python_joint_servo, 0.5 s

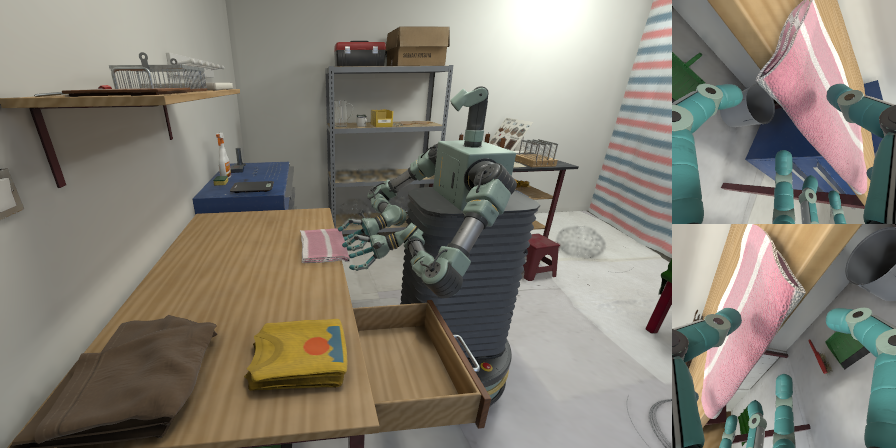R joints 47 29 -91 128 13 -111 -59, 496 -61 771, 93 12 -35, -34 -5 -94, 81, tips 0 -49 147, 42 24 146, -42 24 147. L joints 44 34 -87 130 11 -107 -63, 494 94 773, 93 -11 -35, 35 -4 94, 81, tips 0 49 147, 41 -24 147, -42 -25 147. Torso joints 251. Base. Camera 648 1193 1379, -8 -92 -39, -100 10 -1
right.servo_j([0.826, 0.510, -1.590, 2.230, 0.234, -1.945, -1.026])
right.gripper.move(0.081)
right.move_thumb(0.000, -0.049, 0.147)
right.move_index(0.042, 0.024, 0.146)
right.move_middle(-0.042, 0.024, 0.147)
left.servo_j([0.771, 0.600, -1.518, 2.277, 0.195, -1.875, -1.094])
left.gripper.move(0.081)
left.move_thumb(0.000, 0.049, 0.147)
left.move_index(0.041, -0.024, 0.147)
left.move_middle(-0.042, -0.025, 0.147)
torso.move(0.251)
base.move(0.000, 0.000, 0.000)

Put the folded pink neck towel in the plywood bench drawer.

right.servo_j([0.873, 0.512, -1.598, 2.158, 0.220, -1.850, -1.035])
right.move_thumb(0.000, -0.048, 0.147)
left.servo_j([0.818, 0.601, -1.526, 2.200, 0.174, -1.777, -1.102])
left.gripper.move(0.082)
left.move_index(0.042, -0.024, 0.147)
left.move_middle(-0.042, -0.024, 0.147)
